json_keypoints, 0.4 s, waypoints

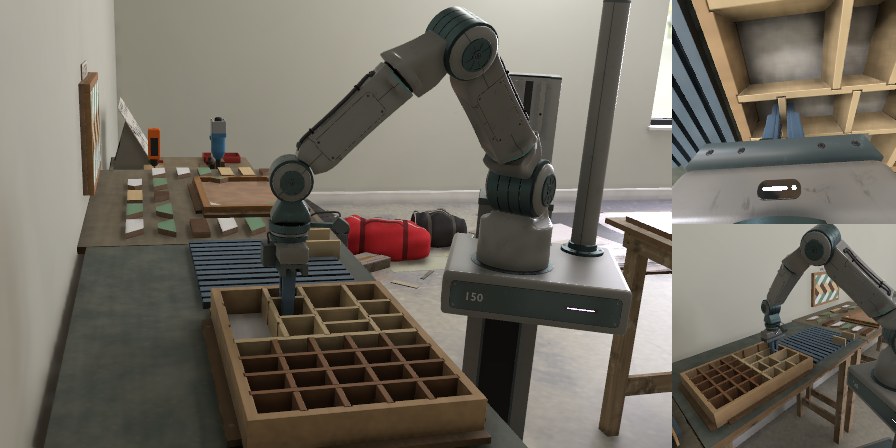R 404 -377 34, 0 0 -100, 89 46 -1, 8. Base. Camera 1538 -55 502, -94 -20 -26, -22 97 5
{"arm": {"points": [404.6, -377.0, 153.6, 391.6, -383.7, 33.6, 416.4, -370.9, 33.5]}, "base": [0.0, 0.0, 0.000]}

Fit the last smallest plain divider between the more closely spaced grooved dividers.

{"arm": {"points": [404.6, -377.1, 152.3, 382.7, -388.4, 32.5, 425.5, -366.3, 32.2]}}
